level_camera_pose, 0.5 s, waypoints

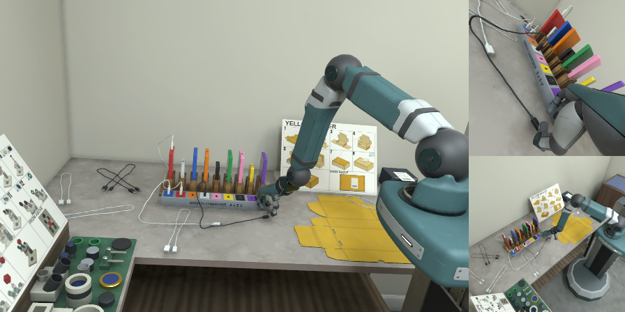R 180 690 1235, 4 99 10, -61 -6 79, 11, tips 18 28 106, 17 66 108, 7 44 75. Base. Camera 707, 4 37 93, 100 -10 0
R545672559504599510439494579011t500500500i500500500m500500500 B500500500

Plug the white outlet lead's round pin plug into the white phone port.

R545677557505599510439495579012
